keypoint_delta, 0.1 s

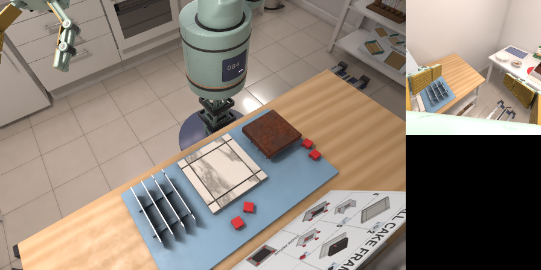R -416 375 469, -12 51 -86, -98 9 19, 176. Base. Camera 793, -4 81 59, 100 5 0

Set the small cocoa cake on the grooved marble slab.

R501500501504499498495499500 B501530521
